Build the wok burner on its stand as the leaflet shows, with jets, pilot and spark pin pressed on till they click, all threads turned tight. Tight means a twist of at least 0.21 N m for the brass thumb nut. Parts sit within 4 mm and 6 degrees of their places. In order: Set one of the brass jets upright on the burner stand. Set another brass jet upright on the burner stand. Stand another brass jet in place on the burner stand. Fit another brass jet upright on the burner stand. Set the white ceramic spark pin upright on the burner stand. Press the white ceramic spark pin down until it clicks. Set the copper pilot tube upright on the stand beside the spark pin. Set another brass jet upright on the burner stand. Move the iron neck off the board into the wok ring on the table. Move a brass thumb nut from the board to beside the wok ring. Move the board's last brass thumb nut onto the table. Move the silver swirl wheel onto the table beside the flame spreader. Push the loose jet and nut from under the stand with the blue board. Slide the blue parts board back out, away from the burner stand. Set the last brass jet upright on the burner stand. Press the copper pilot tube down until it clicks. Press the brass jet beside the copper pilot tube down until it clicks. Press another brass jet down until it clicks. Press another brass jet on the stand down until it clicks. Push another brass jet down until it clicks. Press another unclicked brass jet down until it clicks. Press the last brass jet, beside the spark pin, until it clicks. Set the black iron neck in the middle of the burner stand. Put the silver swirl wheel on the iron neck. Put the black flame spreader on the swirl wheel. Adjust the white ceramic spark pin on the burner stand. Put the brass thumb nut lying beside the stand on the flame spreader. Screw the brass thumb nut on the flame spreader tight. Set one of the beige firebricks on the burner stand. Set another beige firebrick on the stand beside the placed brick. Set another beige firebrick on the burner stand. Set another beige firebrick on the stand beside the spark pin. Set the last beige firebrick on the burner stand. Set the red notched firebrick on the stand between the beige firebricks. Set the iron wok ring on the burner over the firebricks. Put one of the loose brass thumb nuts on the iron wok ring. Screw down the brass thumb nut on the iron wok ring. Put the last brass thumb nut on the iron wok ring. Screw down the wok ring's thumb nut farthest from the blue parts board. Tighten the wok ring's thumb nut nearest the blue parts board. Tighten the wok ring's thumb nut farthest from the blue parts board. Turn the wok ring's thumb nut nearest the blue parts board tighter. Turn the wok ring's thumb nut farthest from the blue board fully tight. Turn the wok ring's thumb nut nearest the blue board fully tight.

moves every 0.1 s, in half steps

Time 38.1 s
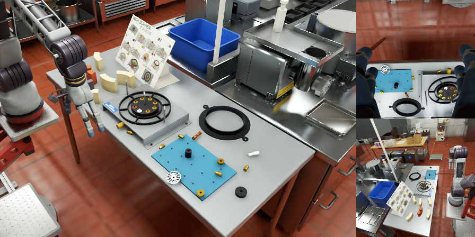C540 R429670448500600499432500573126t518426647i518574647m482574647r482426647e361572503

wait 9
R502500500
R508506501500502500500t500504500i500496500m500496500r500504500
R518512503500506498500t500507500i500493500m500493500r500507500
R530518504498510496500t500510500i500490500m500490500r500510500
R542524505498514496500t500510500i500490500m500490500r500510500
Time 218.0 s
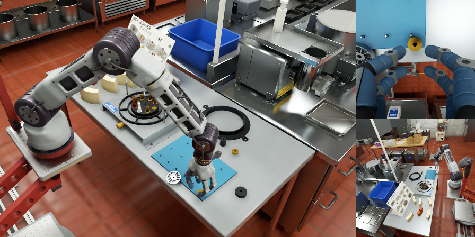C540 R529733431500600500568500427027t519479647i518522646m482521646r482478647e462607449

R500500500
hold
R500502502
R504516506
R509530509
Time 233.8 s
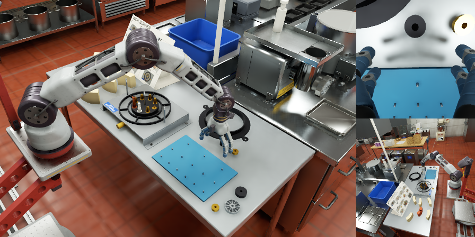C540 R550742496500600500569501428125t519430646i518570646m482570646r482430646e476623485

Ri500506500m500506500
hold
hold
hold
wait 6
R500504500
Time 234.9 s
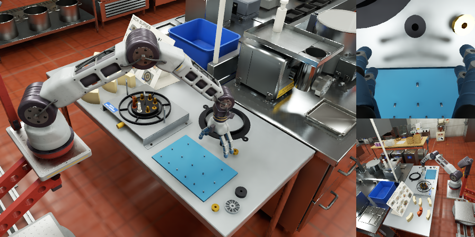C540 R550742496500600500569501428126t519426646i518574646m482574647r482426647e476623485

R500520500
R500536498
R491534491498498498500
R481518483498496498500
R466506476500492500500
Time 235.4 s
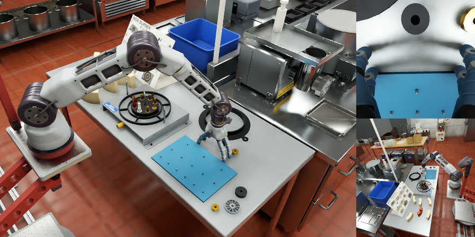C540 R548748494501600500571499429126t519426646i518574646m482574647r482426647e477625484

R452504469500486502500
R443502464500482500500
R441500464500482500500
R441500464500482500500
R443500466500482500500
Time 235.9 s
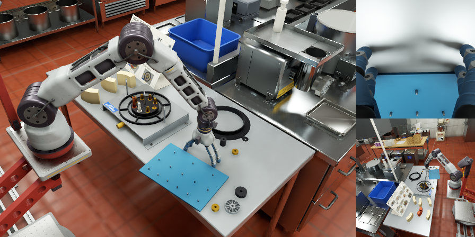C540 R535748486501600500580499440126t519426646i518574646m482574647r482426647e472616480

R447500466500484502500
R452500469500486502500
R464500478500490500500
R477500486500494500500
R489502493
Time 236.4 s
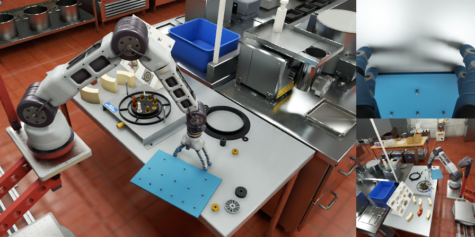C540 R524748478500600500586500449126t519426646i518574646m482574646r482426647e468610476

hold
hold
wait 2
R504490506
R511474509500498500500
R511442509
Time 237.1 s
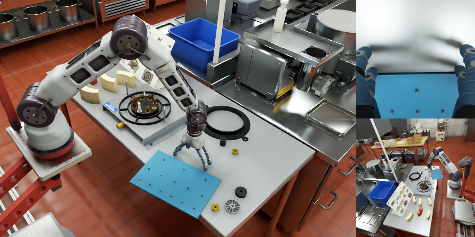C540 R524746479500600500586500450126t519426646i518574646m482574646r482426647e467609476

R508412505500500500500
R504390504
R502384502
R500384500
R500396500
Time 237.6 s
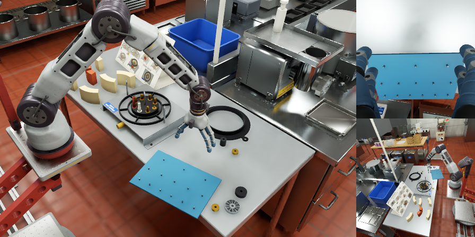C540 R525718480501600500586500450126t519426646i518574646m482574646r482426647e454595476

R500422500
R500452500
R500478500
hold
hold
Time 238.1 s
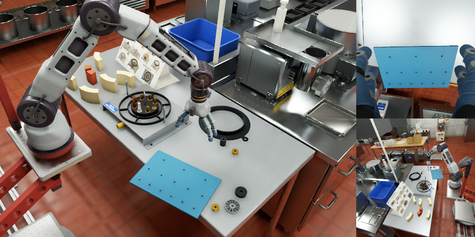C540 R525706480500600500586500450126t519426646i518574646m482574646r482426647e448590475

hold
B500502500
B500508500
B500517500
R500500500 B499525500
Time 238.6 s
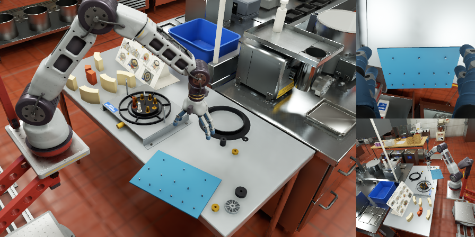C540 R522706484500600500586500450126t519426646i518574646m482574646r482426647e446590478

B499533500
B500541500
B500548500
B499554500
B499559500
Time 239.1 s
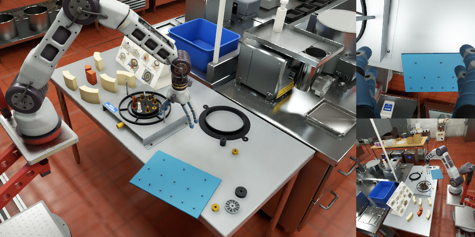C540 R505706501500600500586500450126t519426646i518574646m482574646r482426647e431590494

B499564500
B499568500
B500570500
B500571500
B499571500
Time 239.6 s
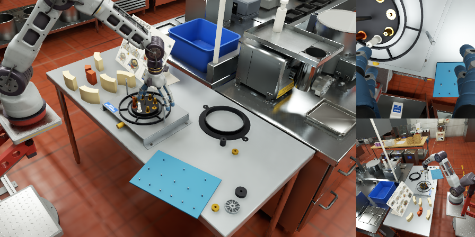C540 R483706526500600500586500450126t519426646i518574646m482574646r482426647e406590521

B499571500
B499569500
B499566500
B499562500
B499558500
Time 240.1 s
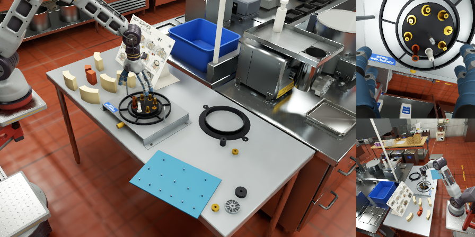C540 R456706554500600500586500450126t519426646i518574646m482574646r482426647e381590547

B500552499
B500546499
B499538500
B499531500
B500523500
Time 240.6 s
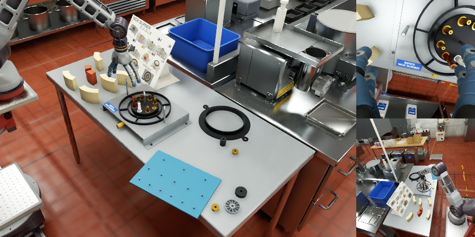C540 R441706570500600500586500449126t519426646i518574646m482574646r482426647e365590564

B500514500
hold
hold
hold
hold
hold
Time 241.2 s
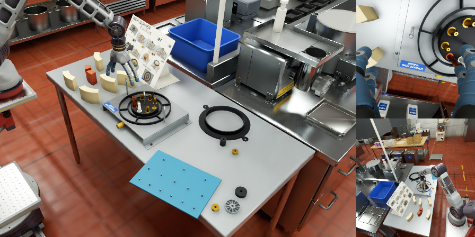C540 R440706571500600500586500450126t519426646i518574646m482574646r482426647e363590567

R501500490504508498500t499504500i500496500m500496500r500503500
R502500476510518493500t499508500i500493500m500493500r500507500
R503500452519534487500t500510500i500490500m500490500r500510500
R505500433527548482500t500510500i500490500m500490500r500510500
R506500417537558481500t500508500i500489500m500490500r500510500
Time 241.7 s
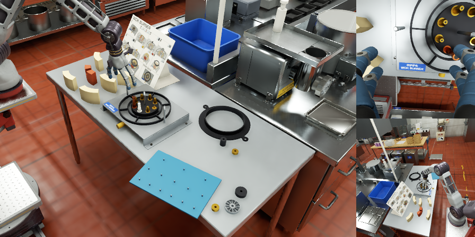C540 R441706563510599512572501431111t518437647i518564647m482563647r482437647e360588559

R508502411543562483500t500507500i500489500m500489500r500510500
R507502405547564485500t500505500i500489500m500489500r500510500
R510502407549562489500t500506500i500489500m500489500r500511500
R510504407554560494500t500506500i500489500m500489500r500511500
R510506411556556498500t500507500i500488500m500489500r500511500
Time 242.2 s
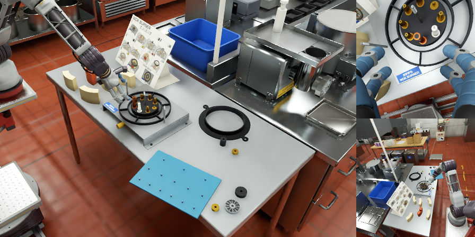C540 R444707539535585540525532409084t518447647i518547647m482547647r482452647e358590539

R512510413558554502500t500508500i500488500m500488500r500511500
R516512415558554502500t500508500i500488500m500488500r500511500
R521516406554558498500t500509500i500490500m500489500r500511500
R521518396548562493500t500509500i500495500m500495500r500505500
R516524389535566491500t500509500i500496500m500496500r500505500
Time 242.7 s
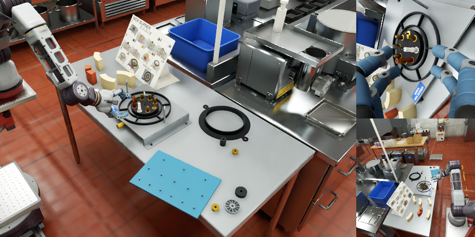C540 R449710515562560552483574435056t518460647i518532647m482532647r482467647e361601518

R510532387524568494500t500510500
R500542392516568497500t500505500
R495550398512566495500t500501499i500498499m500498499r500502499
R497554402513566487500t500502500i500500499m500499500
R507556401514566477500
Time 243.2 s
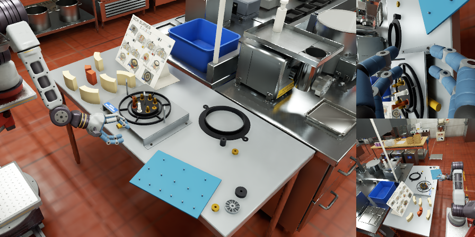C540 R451720485587547515459586469046t518468646i518529646m482529646r482470646e361610507

R509560397518562467500i500501500m500501500
R511560399519558459500
R510558411519548457500
R511554429515536461500
R509546457508522475500
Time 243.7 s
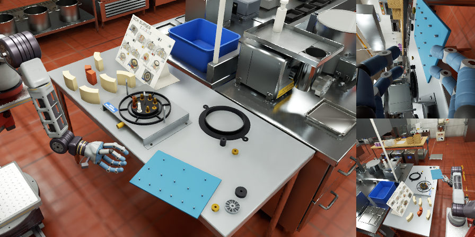C540 R454734459596517477483599501044t518470647i518530646m482530646r482471646e370636495

R511536485503508488500
R508518499
R504508502
hold
hold
hold
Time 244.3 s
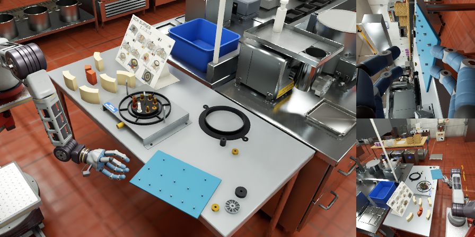C540 R455739456596512474488599503044t518470647i518530646m482530646r482471646e372643494

hold
hold
R502500500
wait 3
R504514500t500504500i500497500m500497500r500503500
R510528501t500505500i500496500m500495500r500504500
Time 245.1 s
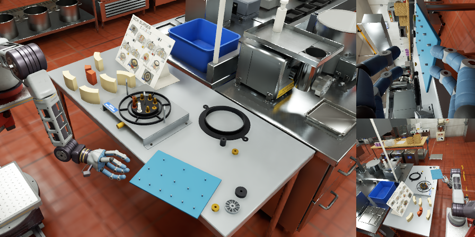C540 R456740456596512474488599503043t518471647i518530646m482530646r482471646e373644494

R520542501t500505500r500504500
R530546500500502500500i500496500m500496500r500504500
R542536495t500508498i500490498m500490498r500510498
R549518489t500501500i500500501m500499500r500500501
R551508484t500502500i500498500m500497500r500502500
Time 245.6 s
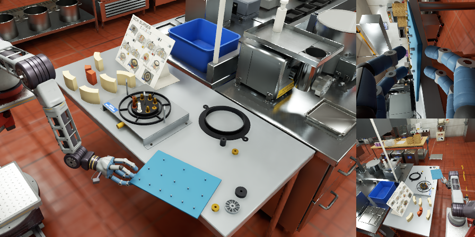C540 R465749455596512473489599503026t518479646i518521645m482521646r482479645e377655495

R549506487t500497501i500503501m500503501r500497501
R541506489
R532504492t500498500
R518502497
hold
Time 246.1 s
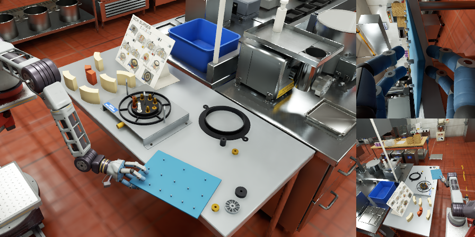C540 R475751453596512473488599503032t518476647i518524646m482523646r482477646e380660497

R500500500
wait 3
Rt500503500i500497500m500497500r500503500
Rt500505500i500496500m500495500r500505500
Ri500496500
Rt500505500i500496500m500495500r500505500
Rt500505500i500496500m500495500r500505500
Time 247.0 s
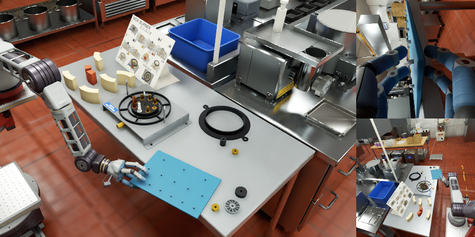C540 R475751453596512473488599503023t518481647i518520646m482519646r482481646e380660497

Rt500505500i500496500m500495500r500505500
Rt500505500i500496500m500495500r500505500
Rt500505500i500496500m500495500r500505500
Rt500505500i500496500m500495500r500505500
Rt500505500i500496500m500495500r500505500
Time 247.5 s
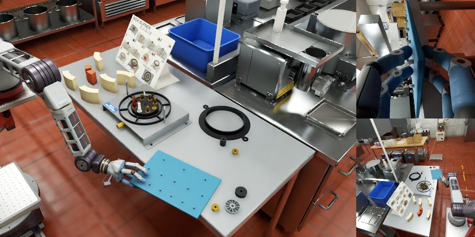C540 R475751453596512473488599503010t518489647i518514646m482512647r482488647e380660497

Rt500499500i500496500m500495500r500505500
Rt500499500i500496501m500500499r500500499
Ri500495500m500500499r500499499
Ri500495499
Rt500518491i500476486m500473486r500527486
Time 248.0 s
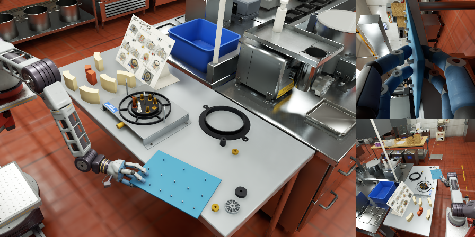C540 R475751453596512473488599503006t518488647i518510647m482511646r482488646e380660497

Rt500534477i500456465m500454465r500547465
Rt500543463i500447443m500446443r500555443
Rt500541465i500448444m500447444r500554444
Rt500540467i500448445r500553446
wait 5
R498502498
hold
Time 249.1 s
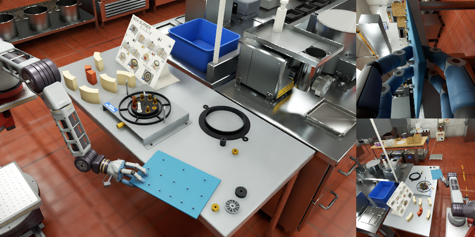C540 R475751452596512473488599503000t518492645i518509645m482509645r482492645e380660497

hold
hold
R494502498500498500500
R486502495500496502500
R473502490500494502500
R461502485502490500500
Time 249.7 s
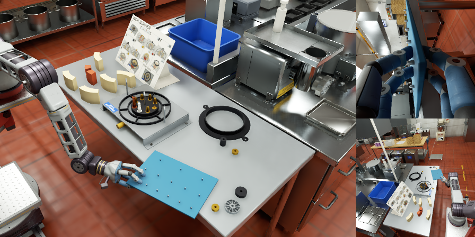C540 R471751451596512477488599503000t518492645i518509645m482509645r482492645e378660495

R446500478502486500500
R434500475500482500500
R424500471500478500500
R418500470500476500500
R414500468500474500500
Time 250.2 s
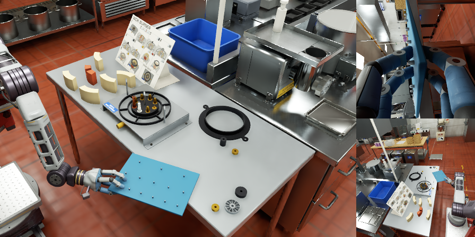C540 R452751445599512494488599501000t518492645i518509645m482509645r482492645e365659482

R414500468500472500500t500539468m500446443
R414498468500470500500
R416496468500470500500
R422498471500474500500
R432500477500476500500
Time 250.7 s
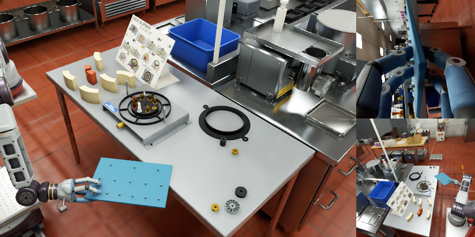C540 R430751437598512519488599498000t518492644i518509645m482509645r482492645e348663470

R445500484500480500500
R457498487500484500500
R471498490500488500500
R481500493500492500500
R492500499
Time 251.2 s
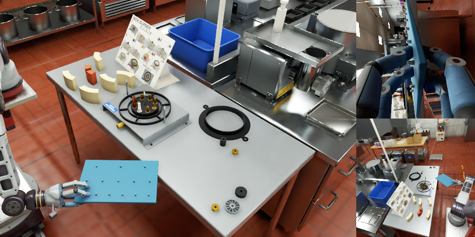C540 R422751435595512529488599497000t518492644i518509645m482509645r482492645e340667466

hold
R500498500t500539469m500446442
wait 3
R500498500
hold
hold
R500498500
hold
hold
R496500502500496500500
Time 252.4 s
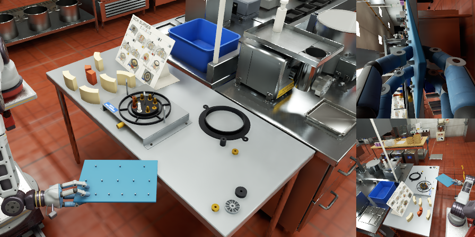C540 R422751435595512530489599496000t518492645i518509645m482509645r482492645e340666466

R490500503500492502500
R480498503500486502500
R472498506500478500500
R469498514500470500500t500538470m500446441
R467498522500466500500
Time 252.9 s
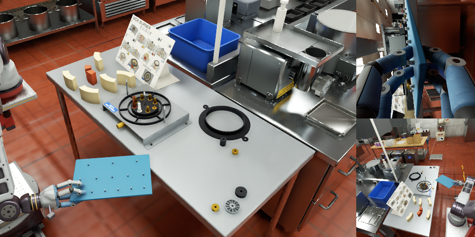C540 R416751437589513543489599494000t518492645i518509645m482509645r482492645e338670464

R472500530500464500500
R479500538500462500500
R485500543500462500500
R487498547500464500500
R492498551500464500500
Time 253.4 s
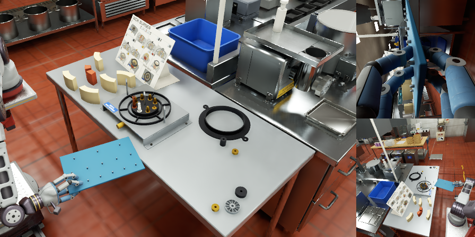C540 R410751448571513570491599491000t518492644i518509645m482509645r482492645e339676465

R496500552500466500500
R499500546500470500500
R503498538500476500500
R502498526502484500500
R501500516502490500500
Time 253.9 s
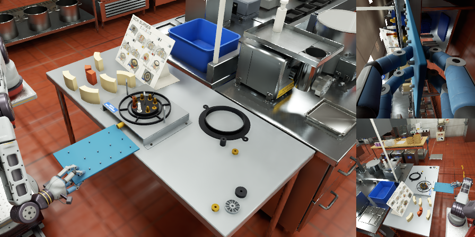C540 R409751459553512584493599490000t518492645i518509645m482509645r482492645e345679468

hold
hold
hold
R502498504
R507496508500498500500
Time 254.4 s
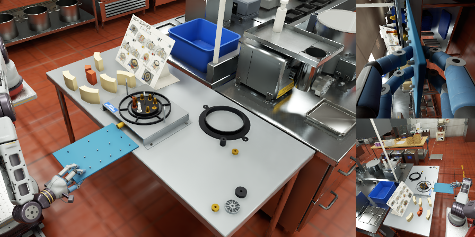C540 R409751460551512585494599490000t518492645i518509645m482509645r482492645e346679468

R513494515
R519494519500498500500
R521494521
R521496521500498500500
R517496515
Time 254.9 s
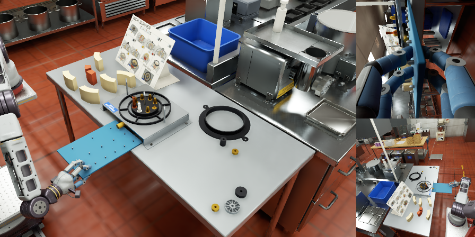C540 R414750465549512586494599490000t518492645i518509645m482509645r482492645e349677470

R511498511
hold
R502500502
hold
Rt500538471m500447440
hold
R504500504500502500500
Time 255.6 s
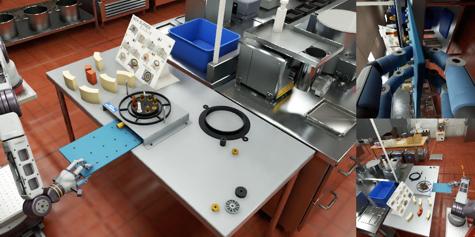C540 R415750466549512586494599490000t518492645i518509645m482508645r482492645e350676471

R511500509
R521502517
R530502524
R534502530500502500500
R538502533
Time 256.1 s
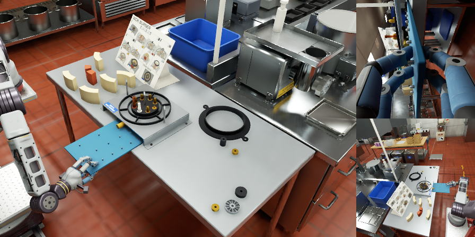C540 R421750471550512586494599490000t518492645i518509645m482508645r482492645e354675473

R539502535
R539500535500502500500
R539500535
R539498535
R539498535
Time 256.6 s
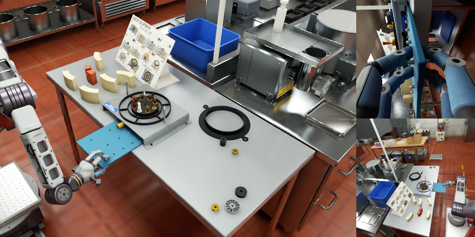C540 R431751481551512585494599490000t518492645i518509645m482509645r482492645e362674478

R539500535
R539500537
R539500537
R536500534
R532498528
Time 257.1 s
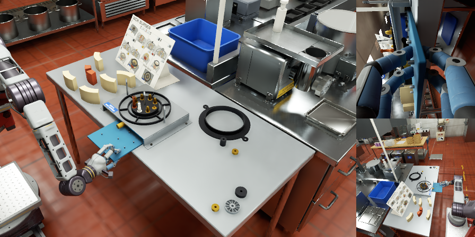C540 R442751491551512585494599490000t518492645i518509645m482509645r482492645e368673483

R521498521
R513498513
R507500508
hold
hold
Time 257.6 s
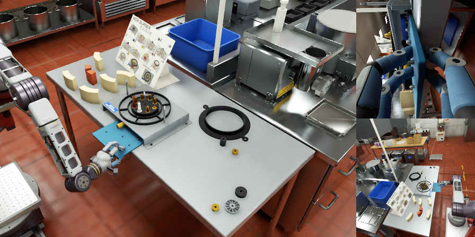C540 R445751494551512585494599490000t518492645i518509645m482509645r482492645e371672485

hold
R500498498
hold
R500500500t500523487i500463475m500461472r500536476
Rt500502499i500495499m500495499r500504499
